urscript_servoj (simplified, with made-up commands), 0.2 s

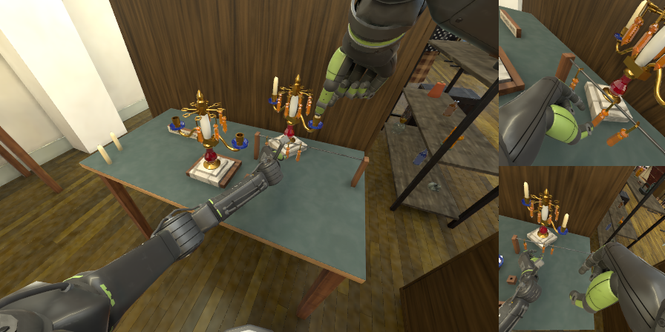R joints 116 23 -72 100 78 -111 106, 463 -54 421, 13 22 -97, 87 -50 0, 19, tips 15 23 124, 15 71 126, 6 43 74, -10 40 66, -22 39 59. L joints 48 3 -48 64 -17 -54 130, 721 18 91, 69 -52 -50, -60 -80 0, 12, tips 15 -27 124, 15 -66 125, 6 -43 75, -10 -40 66, -21 -39 60. Torso joints 345. Base. Head 12 42. Camera 105 17 570, 73 15 -67, 21 -98 0
right: servoj([2.0329, 0.4029, -1.2606, 1.7486, 1.3675, -1.9385, 1.8485])
right: rq_move(204)
right: set_thumb([0.015, 0.023, 0.124])
right: set_index([0.015, 0.071, 0.126])
right: set_middle([0.006, 0.043, 0.074])
right: set_ring([-0.010, 0.040, 0.066])
right: set_little([-0.022, 0.039, 0.059])
left: servoj([0.8418, 0.0557, -0.8338, 1.1249, -0.3048, -0.9359, 2.2772])
left: rq_move(223)
left: set_thumb([0.015, -0.027, 0.124])
left: set_index([0.015, -0.066, 0.125])
left: set_middle([0.006, -0.043, 0.075])
left: set_ring([-0.010, -0.040, 0.066])
left: set_little([-0.021, -0.039, 0.060])
set_torso([0.345])
set_base([0.000, 0.000, 0.0000])
set_head([0.2073, 0.7314])

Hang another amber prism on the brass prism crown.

right: rq_move(205)
right: set_middle([0.006, 0.044, 0.074])
right: set_ring([-0.010, 0.040, 0.065])
left: servoj([0.8471, 0.0444, -0.8340, 1.0990, -0.3122, -0.9237, 2.2839])
